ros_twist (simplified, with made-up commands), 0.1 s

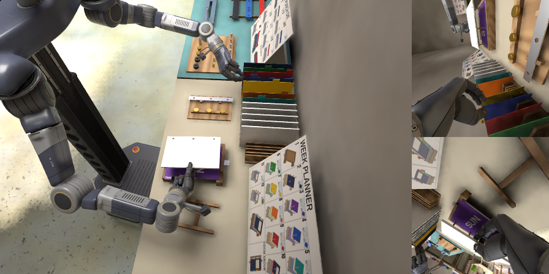R 488 -149 115, -14 99 4, 2 4 -100, 0, tips 15 37 124, 24 52 126, 6 52 125, -10 43 56, -22 42 51. L 570 301 156, 87 0 -50, -4 100 -7, 11, tips 15 -34 125, 24 -60 125, 7 -59 126, -10 -40 66, -21 -39 60. Base. Camera 694 -528 956, -19 52 -84, 96 28 -5

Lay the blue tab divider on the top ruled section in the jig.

right_twist: {linear: {x: 0.006, y: -0.002, z: -0.031}, angular: {x: 0.00, y: 0.00, z: 0.00}}
right_gripper: {position: 0.001}
right_thumb: {thumb_x: 0.000, thumb_y: 0.000, thumb_z: 0.000}
right_index: {index_x: 0.000, index_y: 0.000, index_z: 0.000}
right_middle: {middle_x: 0.000, middle_y: 0.000, middle_z: 0.000}
right_ring: {ring_x: 0.000, ring_y: 0.000, ring_z: 0.000}
right_little: {little_x: 0.000, little_y: 0.000, little_z: 0.000}
left_twist: {linear: {x: 0.046, y: 0.029, z: -0.032}, angular: {x: -0.07, y: -0.04, z: -0.02}}
left_gripper: {position: 0.010}
left_thumb: {thumb_x: 0.000, thumb_y: 0.000, thumb_z: 0.000}
left_index: {index_x: 0.000, index_y: 0.000, index_z: 0.000}
left_middle: {middle_x: 0.000, middle_y: 0.000, middle_z: 0.000}
left_ring: {ring_x: 0.000, ring_y: 0.000, ring_z: 0.000}
left_little: {little_x: 0.000, little_y: 0.000, little_z: 0.000}
cmd_vel: {linear: {x: 0.000, y: 0.000}, angular: {z: 0.00}}
